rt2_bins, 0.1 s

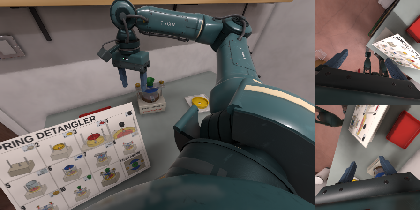R 384 -304 319, 0 1 -100, 96 28 1, 68. L 463 230 390, 0 0 -100, 0 -100 0, 110. Base. Head -51 41. Camera 82 -65 556, 47 -58 -66, -78 -63 0

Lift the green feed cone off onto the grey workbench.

0 132 111 121 128 129 100 97 128 128 128 128 128 128 0 128 128 128 128 128
